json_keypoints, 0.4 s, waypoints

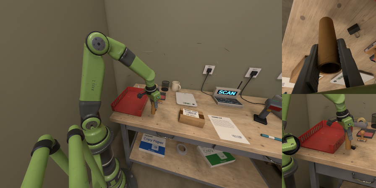R 382 -2 114, 26 0 -97, 0 100 0, 29. Camera 45 -402 511, 43 75 -51, 87 -50 0
{"arm": {"points": [350.9, -2.5, 229.4, 381.9, -27.0, 113.5, 381.9, 22.2, 113.5]}}

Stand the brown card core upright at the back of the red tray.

{"arm": {"points": [354.5, 32.3, 263.7, 385.6, 10.0, 147.7, 385.6, 54.8, 147.8]}}
